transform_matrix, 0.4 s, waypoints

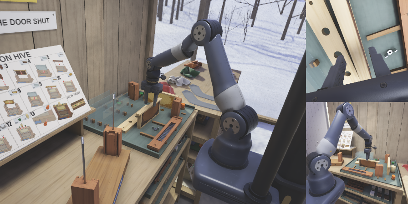R 520 -174 124, 0 0 -100, -100 6 0, 44. Base. Camera 80 797 639, 36 -83 -43, -89 -44 9
matrix: -0.057 -0.998 -0.004 0.520 -0.998 0.057 0.001 -0.174 -0.001 0.004 -1.000 0.124; gripper: 0.044
base: 0.000 0.000 0.000

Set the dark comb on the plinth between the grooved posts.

matrix: -0.057 -0.998 -0.001 0.520 -0.998 0.057 0.000 -0.173 0.000 0.001 -1.000 0.099
